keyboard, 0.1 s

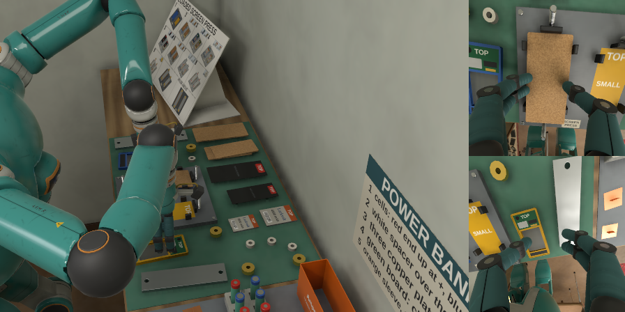R -134 786 818, 0 100 0, 9 0 -100, 46, tips 0 -32 146, 12 31 147, -12 31 147. L -180 823 1082, 13 99 6, 26 2 -96, 49, tips 0 33 146, 12 -30 146, -12 -35 147. Base. Camera 1690, 1 58 82, 100 -1 0

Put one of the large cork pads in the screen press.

L> d1 f1 x15
